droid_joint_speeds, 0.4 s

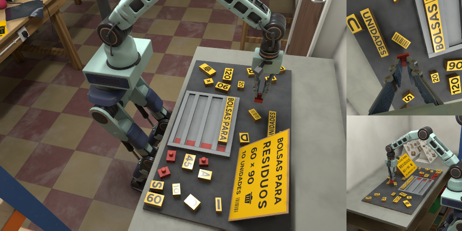R joints 5 43 3 80 -2 57 -89, 613 -31 115, 0 1 -100, -100 6 0, 14. Torso joints 364. Base. Camera 558 -835 869, -24 61 -75, 96 28 -8

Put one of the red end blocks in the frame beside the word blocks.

[0.43, -0.19, -0.05, 0.34, 0.06, -0.16, -0.56, 0.94, -0.001, 0.000, 0.000, 0.000]
